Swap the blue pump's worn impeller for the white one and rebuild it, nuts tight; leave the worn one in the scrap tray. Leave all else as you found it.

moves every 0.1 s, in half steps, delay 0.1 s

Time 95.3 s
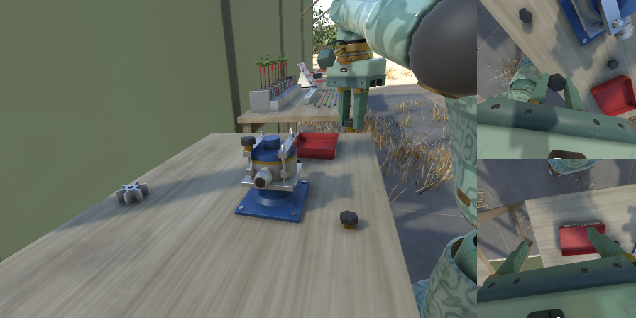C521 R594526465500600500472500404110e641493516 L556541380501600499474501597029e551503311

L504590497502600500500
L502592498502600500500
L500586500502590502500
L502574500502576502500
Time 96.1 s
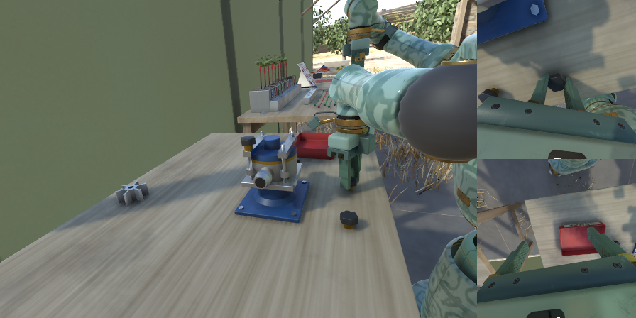C521 R594526465500600500472500404110e641493516 L557575380501600499578499562029e549517309

hold
hold
L502498500500500500515
hold
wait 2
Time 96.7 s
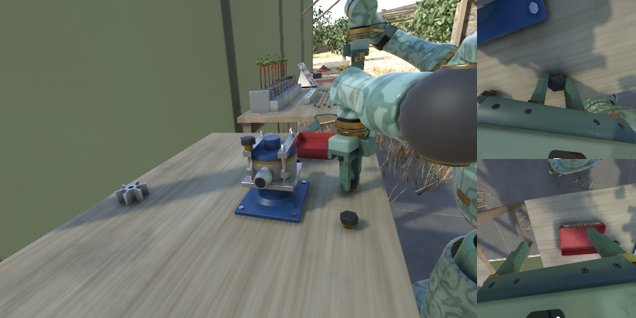C521 R594526465500600500472500404110e641493516 L557575380501600499578499562029e549517309

L500500500
hold
L500494500500502500500
L502472500500512500500
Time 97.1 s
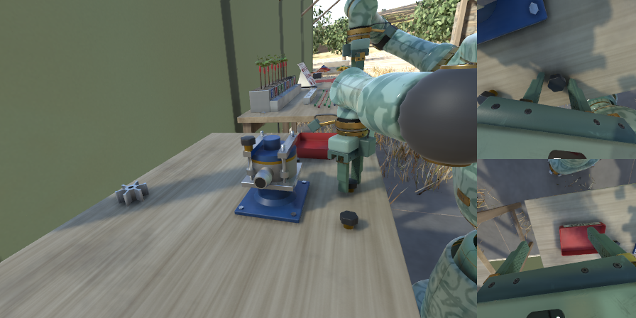C521 R594526465500600500472500404110e641493516 L557576380501600499578499562044e549517309

L500446500500526502500
L500416500500548502500
L496394499500568500500
L483386496500582500500
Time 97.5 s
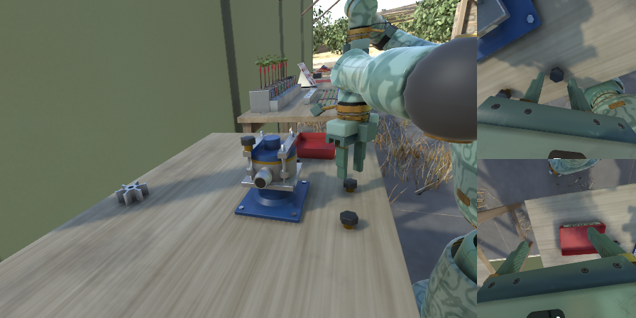C521 R594526465500600500472500404110e641493516 L556564380500600499590500545044e550510309

L467390495502590500500
L444406492500596500500
L424424489500598500500
L405446485500596500500
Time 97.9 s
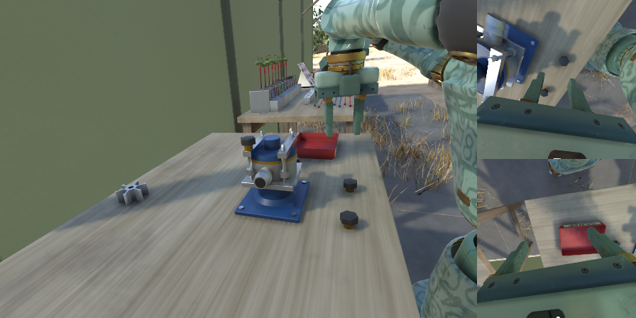C521 R594526465500600500472500404110e641493516 L549541379501600500598499479044e555494308

L392468483500592502500
L384486480500586502500
L382496481500582502500
L384502480500576502500
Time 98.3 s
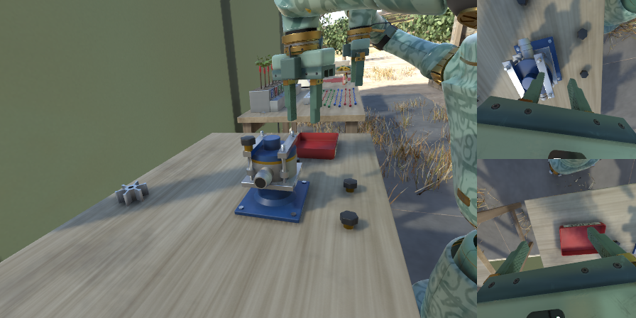C521 R594526465500600500472500404110e641493516 L526532375502600500562499421044e557488312

L392504481501568504500
L417504486499554504500
L446502492498536502500
L473502496498518502500
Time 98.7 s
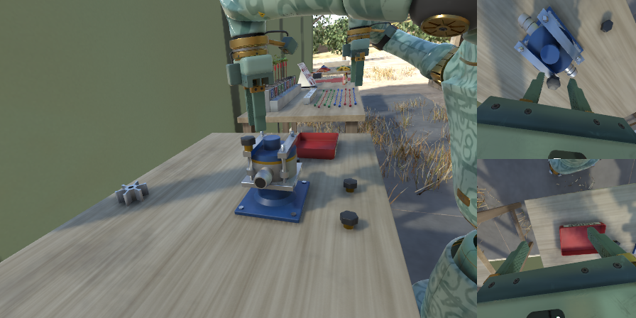C521 R594526465500600500472500404110e641493516 L504532371502600500516500401044e555488322

hold
hold
hold
hold
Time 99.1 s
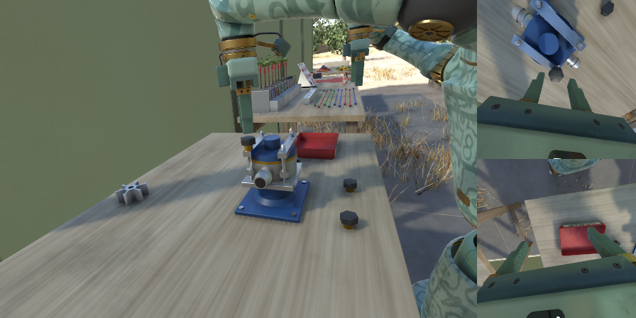C521 R594526465500600500472500404110e641493516 L500533371501600499508499400044e554489325

hold
L500500500500468500500
L500500500500436500500
L502500500500424500500
L502500500500424500500
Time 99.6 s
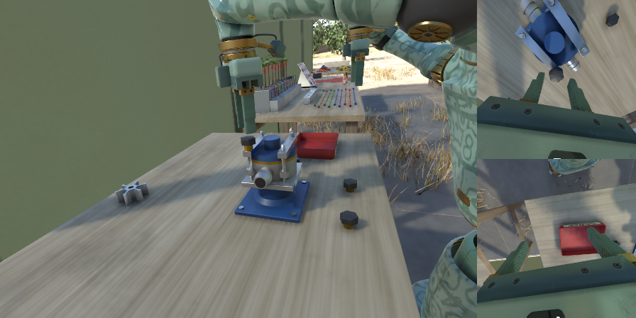C521 R594526465500600500472500404110e641493516 L500533371501600499532499405044e554489325

L500500500500424500500
L500502500500428500500
L502512500500456500500
L502526500500486500500
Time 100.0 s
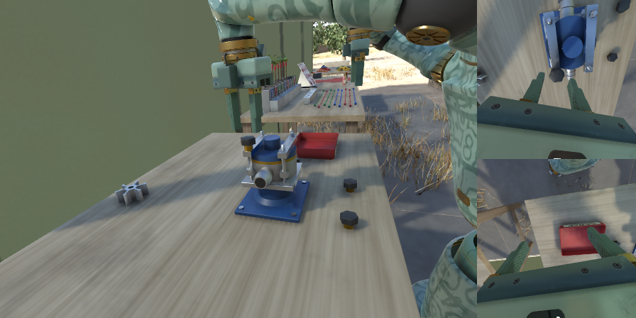C521 R594526465500600500472500404110e641493516 L500533371501600499578499438044e554490325

L502532500
L502530498500500500496
L502520498
L502508500500492500460
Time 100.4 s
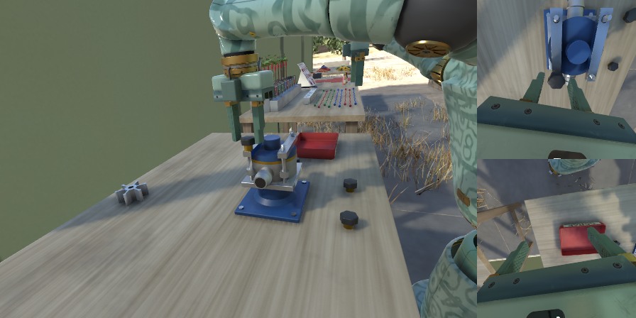C521 R594526465500600500472500404110e641493516 L500540371501600499582499443041e552493323

L500502500500452500500
L502500500500406500500
L502500500500386500500
L502500500500384500500
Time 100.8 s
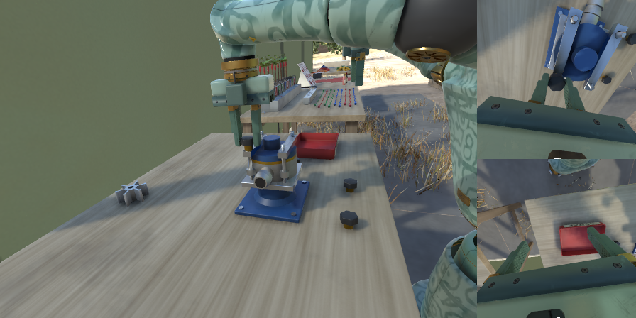C521 R594526465500600500472500404110e641493516 L500541371501600499597499476029e552494322

L502500500500384500500
L500500500500384498500
L500500500500382498500
L500500500500382498500e494516501
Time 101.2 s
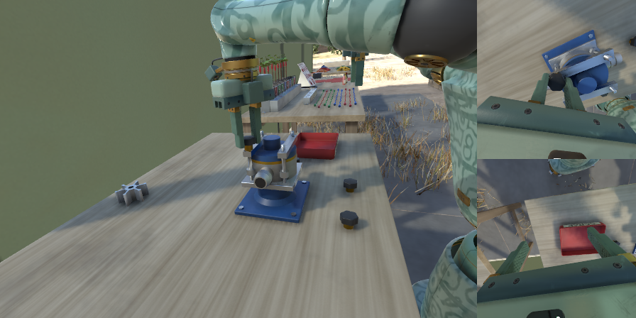C521 R594526465500600500472500404110e641493516 L500541371501600499572500569029e551496322

L500500500500384498500
L500500500500382498500
L500500500500382500500
L500500500500382498500
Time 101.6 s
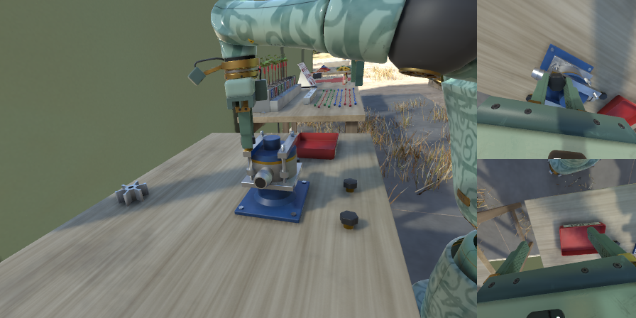C521 R594526465500600500472500404110e641493516 L500541371501600500502500600029e551498322

L500500500500382498500
L500502500500384498500
L500502500500382498500
L500502498500382498500
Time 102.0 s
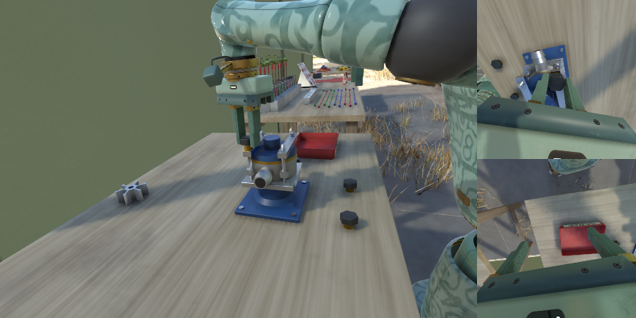C521 R594526465500600500472500404110e641493516 L500541371500600500424500564029e550500322

L502502498500382498500
L502502498500384498500
L502502500499382496500e495520507
L502502500499382496500
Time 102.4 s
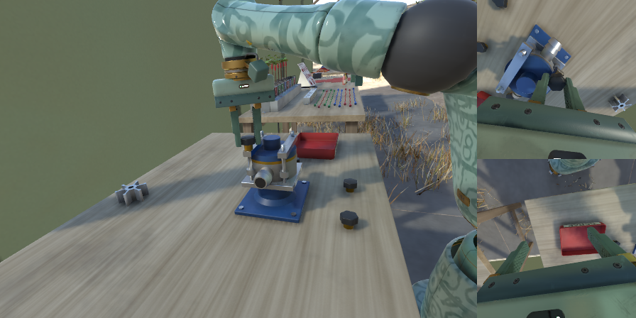C521 R594526465500600500472500404110e641493516 L500540371500600500402500480029e549503322

L502502500500384498500
L504502499500386498500
L504502499502402498500
L504502499502422498500
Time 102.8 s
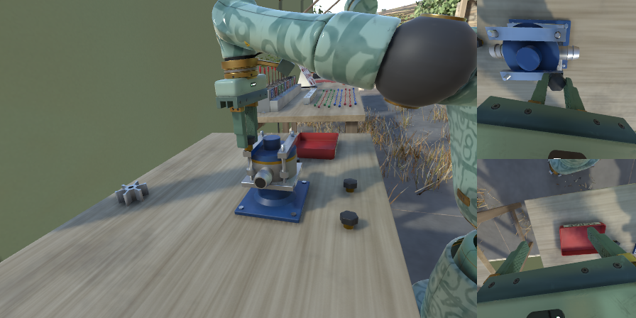C521 R594526465500600500472500404110e641493516 L500540371500600499454499411029e548506323

L504502499500432498512
L504502499502482498500
L502502500502556498500
L502498500502602500500
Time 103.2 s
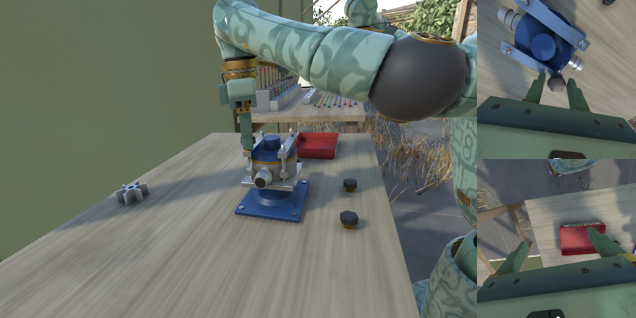C521 R594526465500600500472500404110e641493516 L500541371501600499486500401041e548509323

L502498502502616500500
L502498500500618500500
L500498498500618502500
L500498498502616502500
